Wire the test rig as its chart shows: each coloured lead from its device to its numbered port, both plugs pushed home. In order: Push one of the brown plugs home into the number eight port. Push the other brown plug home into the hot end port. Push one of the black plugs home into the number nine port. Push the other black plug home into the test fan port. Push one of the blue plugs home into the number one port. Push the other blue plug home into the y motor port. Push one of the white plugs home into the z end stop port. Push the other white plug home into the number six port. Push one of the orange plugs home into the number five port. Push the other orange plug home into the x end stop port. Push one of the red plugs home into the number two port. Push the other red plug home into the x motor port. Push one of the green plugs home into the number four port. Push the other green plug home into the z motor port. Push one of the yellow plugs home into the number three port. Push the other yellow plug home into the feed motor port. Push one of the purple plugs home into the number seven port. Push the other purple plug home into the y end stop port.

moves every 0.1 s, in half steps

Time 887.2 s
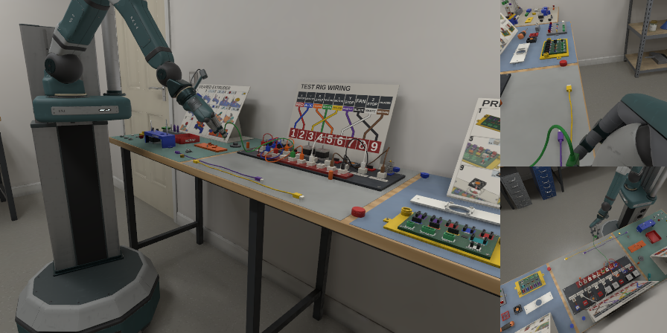C515 R480536488557574536534518408003t514534625i515560626m506545563e388424515

R492502445478500477500t501510497i501489497
R493500452478500479500t501509497i502490497
R494500462482500484500
R497500470488500487500
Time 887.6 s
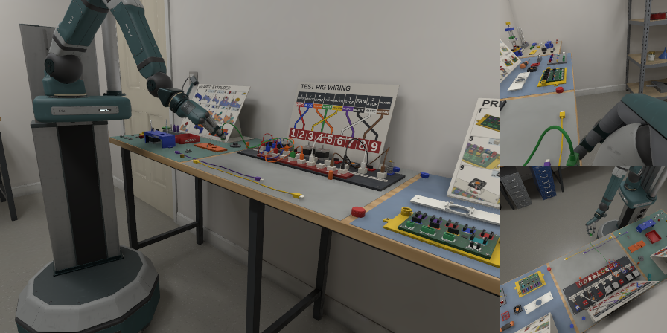C515 R480536478567569526536501407003t514534624i516560626m506545563e390426511

R499502482493502493500
R499502493
R499500499499500499500
hold
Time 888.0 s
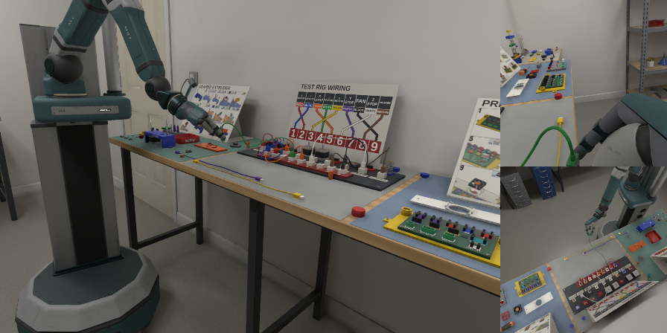C515 R480536477569568524535498406003t514534624i516560626m506545563e391428510

hold
hold
B500500506
B500500519
R501498501 B500500535
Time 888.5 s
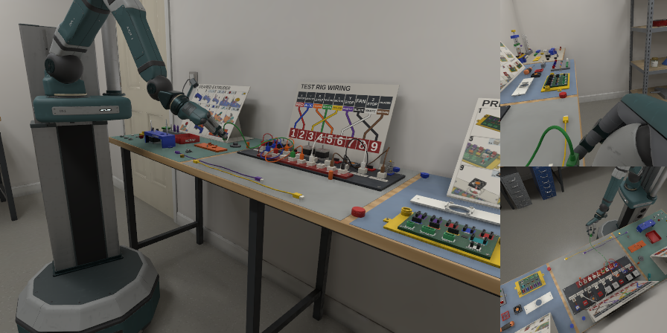C515 R482536482568568527538498408003t514534624i516560626m506545563e391428511

Rt503509497 B500500549
R501500501 B500500561
R500500503 B500500570
R500500503 B500500575
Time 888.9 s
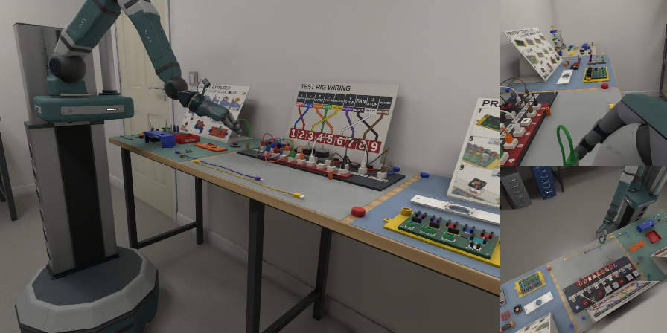C515 R491536506563568537552498414004t516534624i516560626m506545563e397428522

B500500577
B499500577
B499500574
B500500567
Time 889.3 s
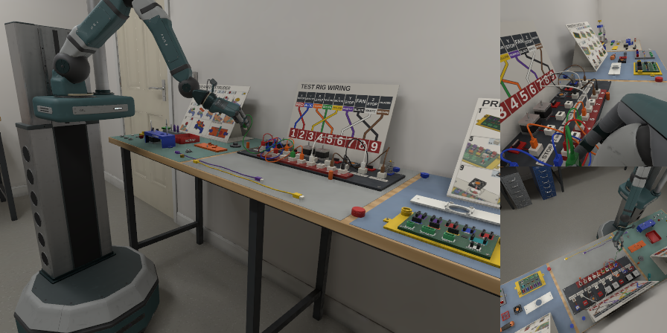C515 R496536546553568551571498429004t516534624i516560626m506545563e401428537

B500500557
B500500545
R499500499 B500500531
B500500516
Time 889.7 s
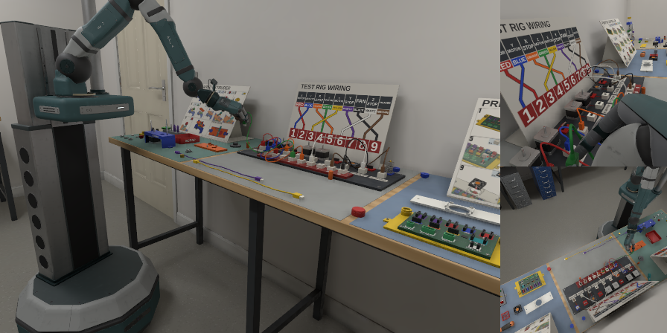C515 R495536566546568557579498438004t516534624i516560626m506545563e402428547

R502500496
hold
Rt500509498
hold
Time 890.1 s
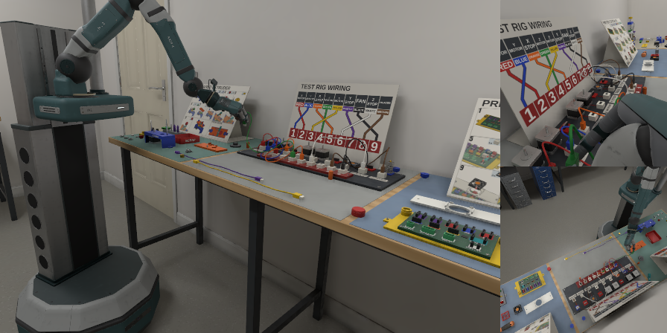C515 R495536565546568557579498438004t516534624i516560626m506545563e402428547

hold
hold
R523500487500502500500
R549500471500506500500
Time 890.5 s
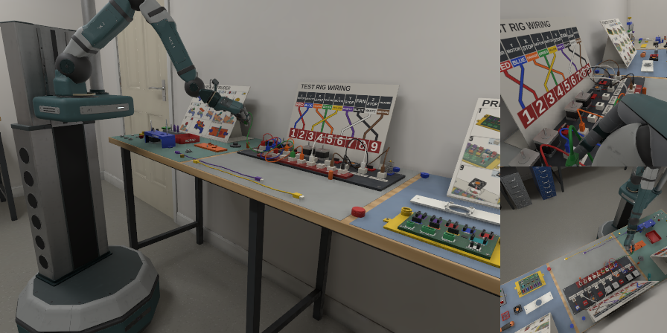C515 R498536564547568556578498437004t515534625i516560626m506545563e402428547

R575500458500508500500
R585500451500510500500
R593498444500510500500t501511497i501489497
R596498441500510500500t501512496i502486495
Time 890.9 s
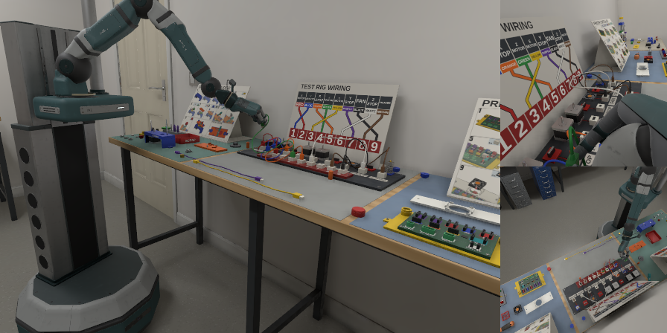C515 R516536554550568553574498433003t516534624i516560626m506545563e409435543

R597500440500510500500t501514496i502484495
R597502440499508499500t501516495i503482494
R597508440499508499500t501517494i503481493
R594518443500508500500t501519493i503480492
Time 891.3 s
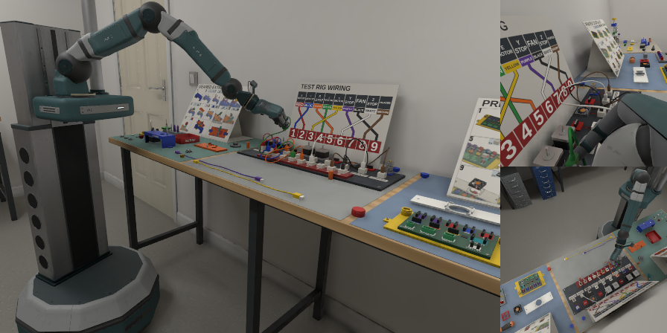C515 R536537544553569550570498429003t515534624i516560626m506545563e417447539

R581538449501508499500
R565552459
R544554468499504499500
R528546477
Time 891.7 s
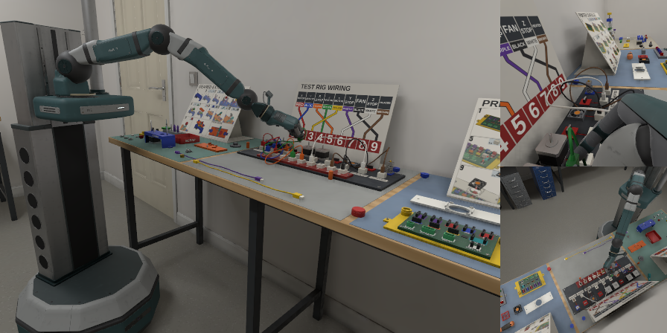C515 R549547537554569548568499426003t515534624i515559626m506545563e424465536

R513528488t502516495i503483494
Rt501511497i502488496
Rt501509498i502490497
hold
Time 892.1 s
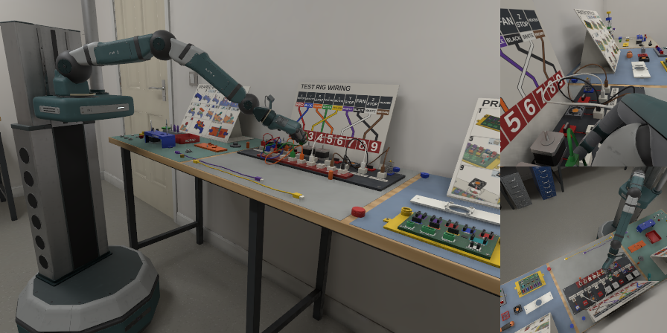C515 R550549536555569548567498426004t515533625i516559626m506545563e425469536

R500502500t501510497
R501512510498498504500
R499524520495494510500
R499534520495494510500
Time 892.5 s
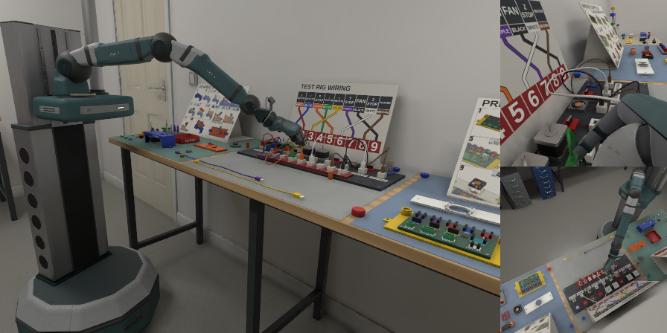C515 R550552538550572548569500428004t515534625i516560626m506545563e426471536

R498536510
R500522503
R500510500
R500500500500500500500
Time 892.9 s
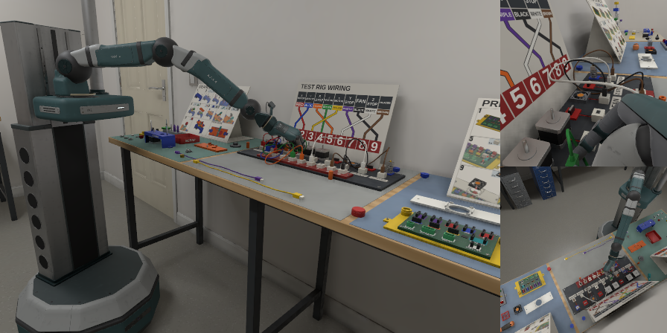C515 R550557539549572548570500428004t515534625i516560626m506545563e427475537

hold
hold
R501500499501500501500
R501500499503502503500
R500504497
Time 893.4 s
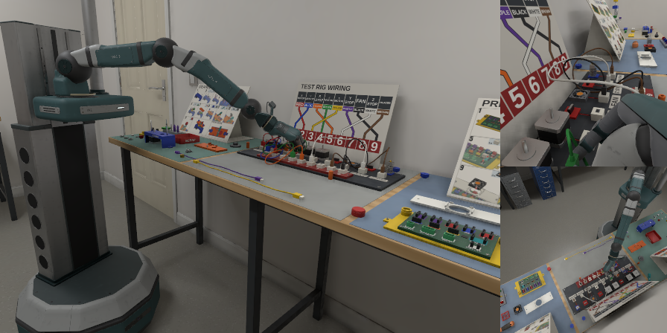C515 R550557539549573549569502428004t515534625i516560626m506545563e427475537

R499506499
R500510500
R499510501
R499510501
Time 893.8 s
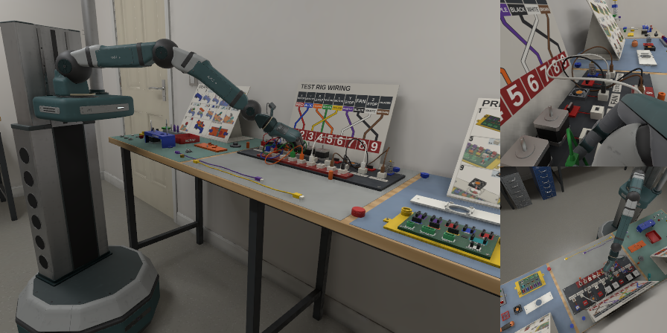C515 R550558539549572549569502428004t515534625i516560626m506545563e427476537

Rt501512497i501488496
Rt501514496i502486495
Rt501515495i502484494
Rt501520493i503480492
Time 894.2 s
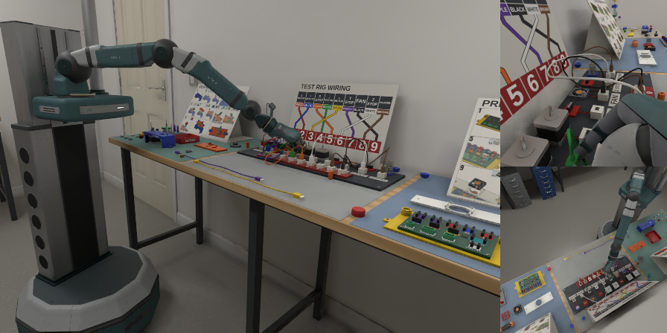C515 R550558539549572549569502428003t515534625i516559626m506545563e427476537

R500510503t503528489i505473488
R503512506t503529488i506472487
R503514506501500501500
hold
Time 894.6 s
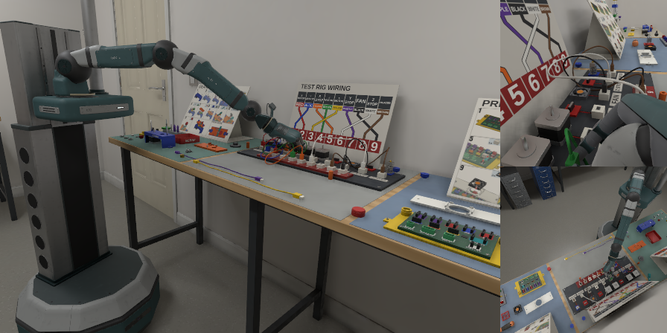C515 R550558539549572549569502428003t516535625i516559626m506545563e427477537

R497516500
R493516495
R494518497
hold
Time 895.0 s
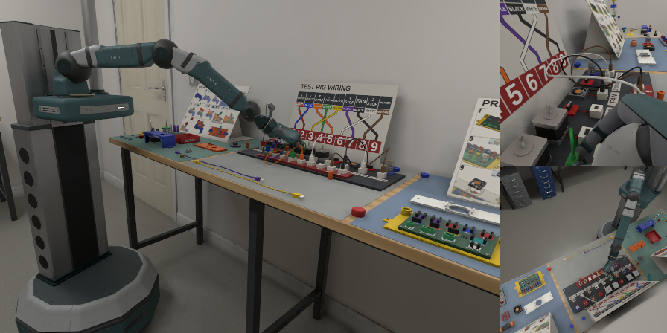C515 R549559539550572549569501428003t516535625i516559626m506545563e427476537

R501518504
R504520507
R504520507
R501522504
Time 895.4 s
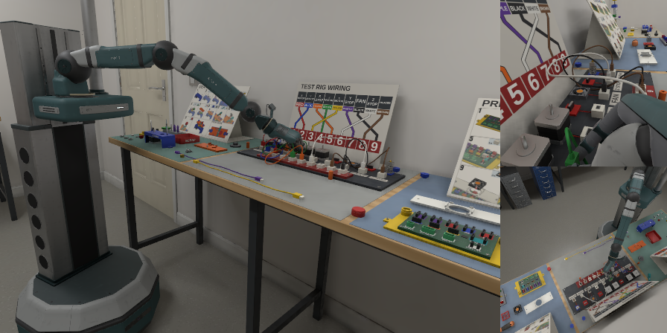C515 R550559539550572549569501428002t516535625i516559626m506545563e427478537

R497522500
R492522497
R493522498500500503500
R497522500
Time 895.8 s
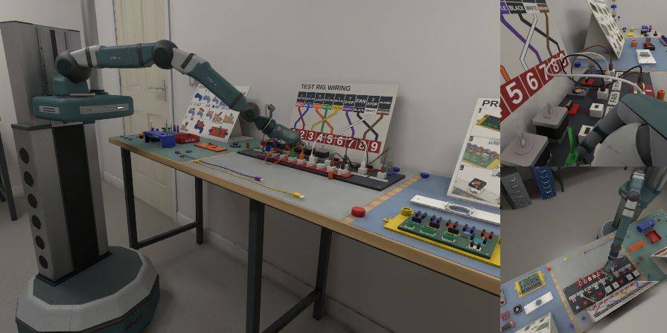C515 R549559539550572549569501428002t516535625i516559626m506545563e427477537

R500522503
R500524503
hold
R500522503
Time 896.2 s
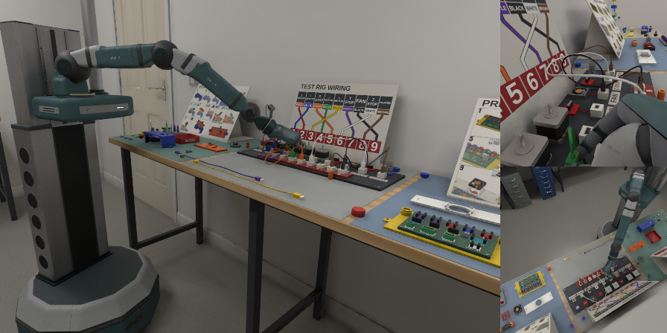C515 R549559539550572549569501428002t517535625i516559626m506545563e427477537

R501516504
R503510503
hold
hold
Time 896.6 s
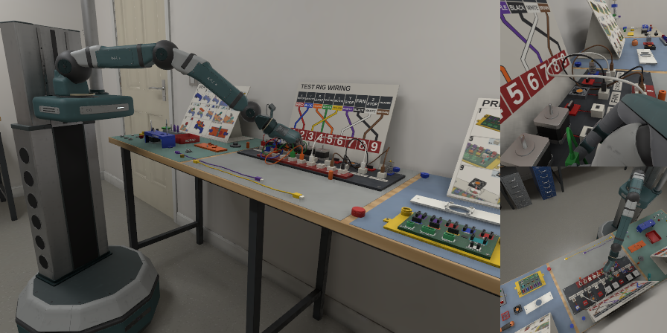C515 R550559539549572549569502428002t516535625i516559626m506545563e427477537

hold
R501512504t503532485i507468484
R503512506t503533485i507467483
R504514507
hold
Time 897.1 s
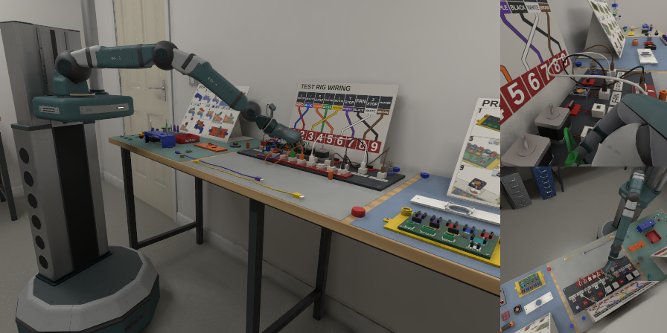C515 R550559540549572549569502428002t516535625i516559626m506545563e427478537

R497514500
R490516495
hold
hold
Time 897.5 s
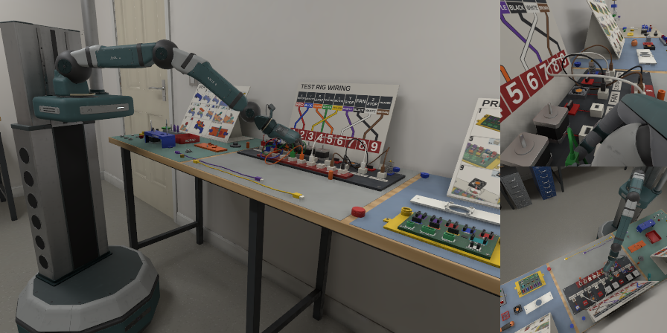C515 R549559539549572549569501428002t516535625i516559626m506545563e427477537

R503514506
R507516510
hold
hold
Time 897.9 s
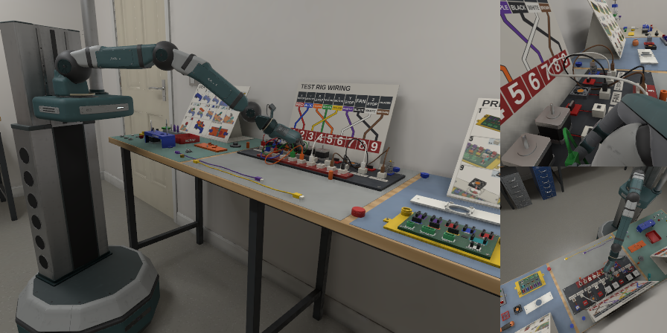C515 R550559540549572549569502428002t516535625i516559626m506545563e427478537

R497516500
R492518497
R490518495
R496518498
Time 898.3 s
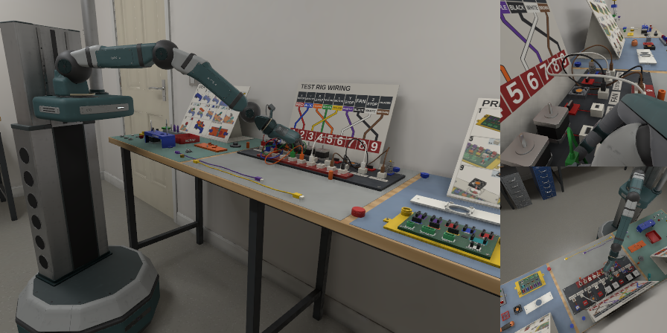C515 R549559539550572549569501428002t516535625i516559626m506545563e427477537

R503516506
R507516510
R505518509
R501518504
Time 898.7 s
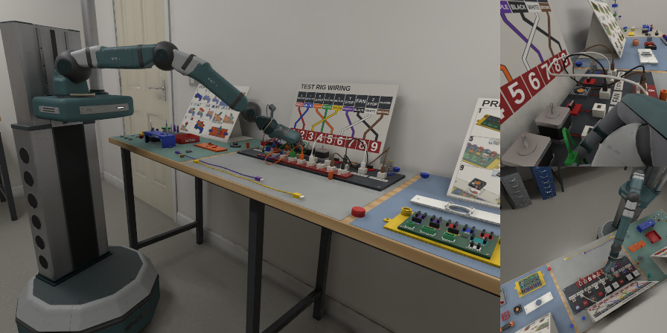C515 R550559540549572549569502428002t516535624i516559626m506545563e427478537

R497518503
R496518501
hold
R499516501
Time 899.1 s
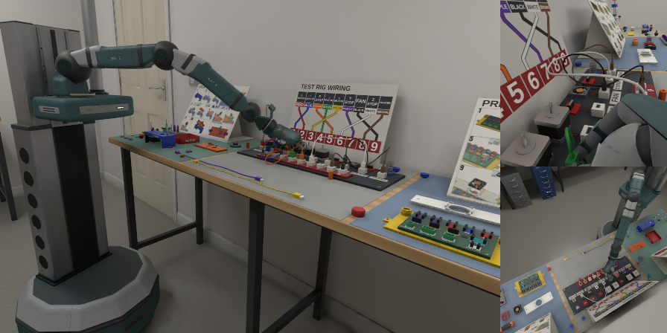C515 R550559539550572549569501428002t516535625i516559626m506545563e427478537

R500510503
R501504501
R503502503
hold
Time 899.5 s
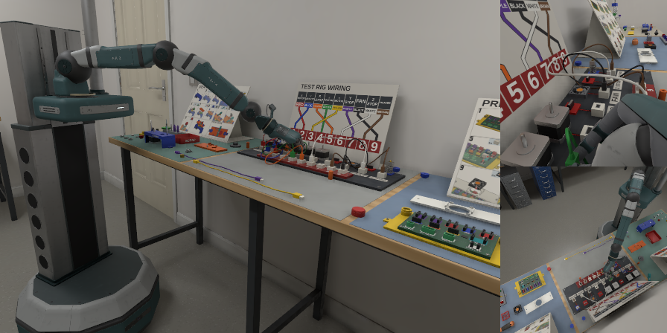C515 R550559539549572549569502428002t516535625i516559626m506545563e427477537

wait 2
Rt503529487i506470486m500500501
Rt501515494i503484493m500500502
Rt500498499i500501499m500499506
Rt500492500i500508500m500499506
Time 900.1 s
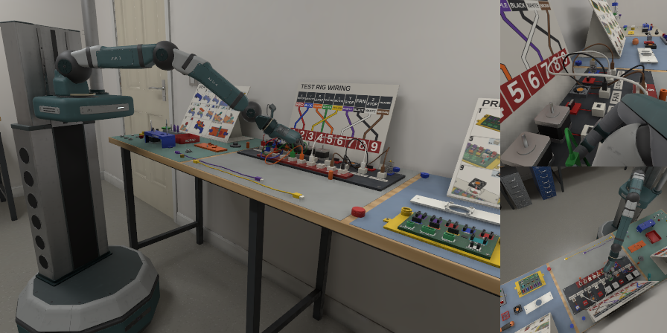C515 R550559540549572549569502428005t515533624i516561625m506544567e427478537

R501504501t499491500i499508500m500499505
Ri499508500
Rt500497500i500504500m500500502
Rt501500500i500502500m500500502
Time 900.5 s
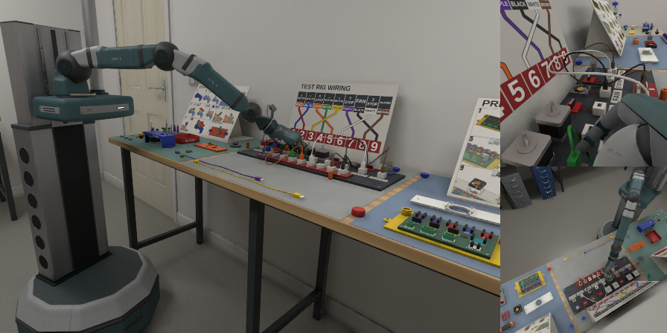C515 R550560540549572549569502428015t515526624i515568625m506544570e427478537

Rt500501500m500500502
Rm500500502
Ri500499500m500500502
Rm500500502
R500494500
R499482499
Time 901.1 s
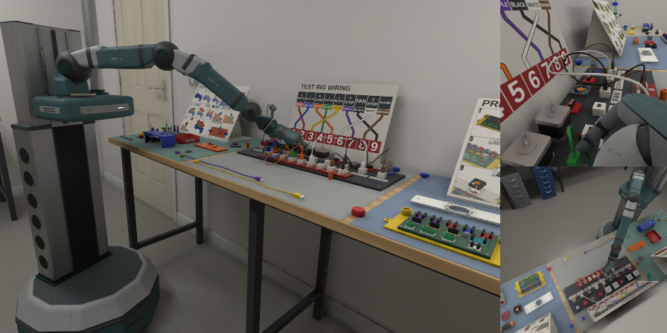C515 R550559540549572549569502428014t515527624i515568625m507543574e427478537

R499474499
R500472500
R500480500
hold
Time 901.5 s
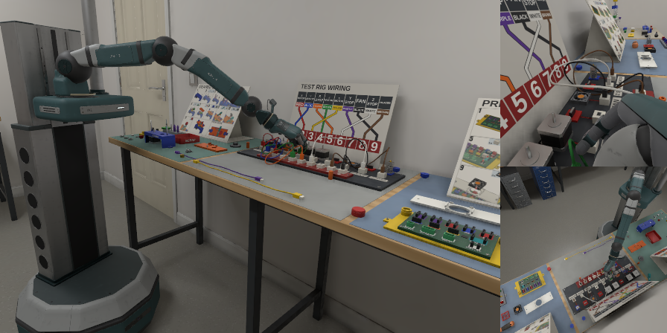C515 R550554540549572549569502428014t515527624i515568625m507543574e427474537

hold
hold
Rt500504500i500495500
hold
Rt500504500i500495500
